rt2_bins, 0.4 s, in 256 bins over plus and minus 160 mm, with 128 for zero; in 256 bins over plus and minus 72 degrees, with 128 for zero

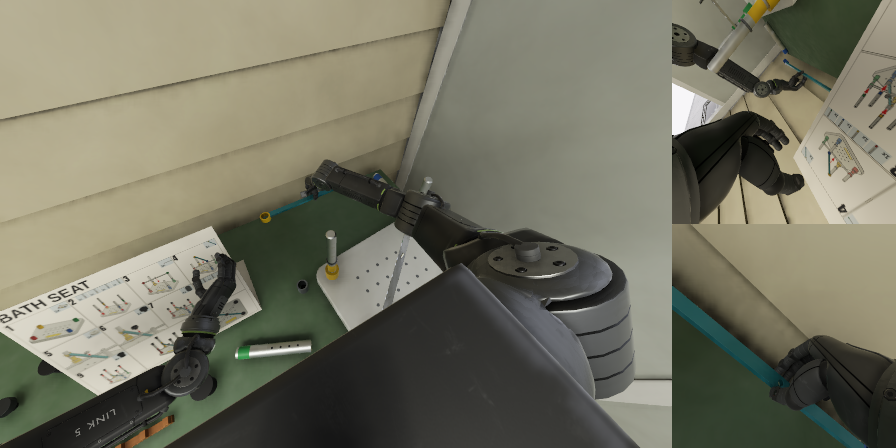R 648 -238 81, 0 0 -100, 100 0 0, 13, tips 12 26 104, 20 52 106, 5 52 105, -8 34 48, -18 34 43. L 438 113 236, 99 13 4, -13 99 2, 42, tips 13 -12 104, 18 -67 105, 4 -67 105, -10 -67 102, -23 -68 92. Base. Camera 116 -35 712, 49 -28 -82, -49 -87 0

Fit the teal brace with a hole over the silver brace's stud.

0 128 120 137 128 128 128 254 128 128 128 128 128 128 128 128 128 127 129 127 128 129 127 128 128 128 128 128 128 120 128 128 128 128 128 128 128 128 128 128 128 128 128 128 128 128 128 128
